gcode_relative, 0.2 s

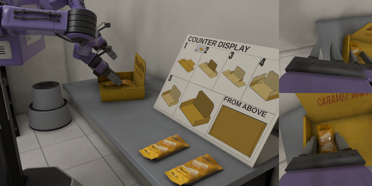R 469 50 29, 73 8 -68, 11 -99 0, 62. L 452 217 108, 66 6 -75, 9 -100 0, 34. Base. Camera 462 -1072 386, 9 93 -35, 100 -10 0

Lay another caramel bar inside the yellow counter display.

T1 G91 G1 X0.3 Y-2.5 Z31.2
